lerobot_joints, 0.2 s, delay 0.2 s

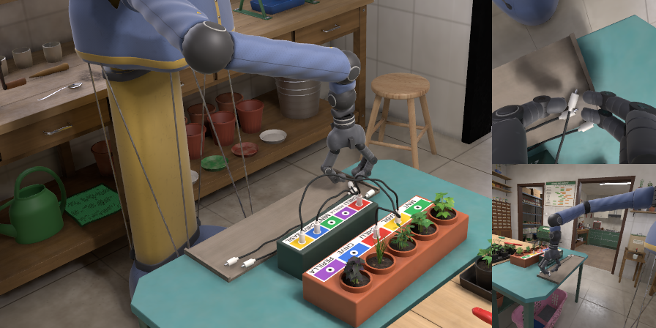R joints 83 36 -107 101 -66 -13 107, 736 -156 817, 7 4 -100, 68 73 8, 24, tips 0 -24 159, 15 23 160, -15 23 160. Torso joints 792. Base. Camera 1500 -1843 1878, -49 73 -47, 85 52 -7
{"j1.pos": 82.9, "j2.pos": 35.6, "j3.pos": -107.3, "j4.pos": 101.1, "j5.pos": -65.9, "j6.pos": -12.6, "j7.pos": 106.8, "grip.pos": 16, "thumb_x.pos": 0.0, "thumb_y.pos": -23.5, "thumb_z.pos": 158.6, "index_x.pos": 15.2, "index_y.pos": 22.6, "index_z.pos": 160.1, "middle_x.pos": -15.2, "middle_y.pos": 22.8, "middle_z.pos": 160.3, "t1.pos": 791.5, "forward.pos": 0.0, "left.pos": 0.0, "turn_left.pos": 0.0}

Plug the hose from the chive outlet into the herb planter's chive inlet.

{"j1.pos": 81.5, "j2.pos": 35.4, "j3.pos": -107.8, "j4.pos": 100.1, "j5.pos": -64.3, "j6.pos": -13.7, "j7.pos": 105.8, "grip.pos": 15, "thumb_x.pos": 0.0, "thumb_y.pos": -23.0, "thumb_z.pos": 158.6, "index_x.pos": 15.2, "index_y.pos": 22.2, "index_z.pos": 160.0, "middle_x.pos": -15.2, "middle_y.pos": 22.0, "middle_z.pos": 160.2, "t1.pos": 791.6, "forward.pos": 0.0, "left.pos": 0.0, "turn_left.pos": 0.0}
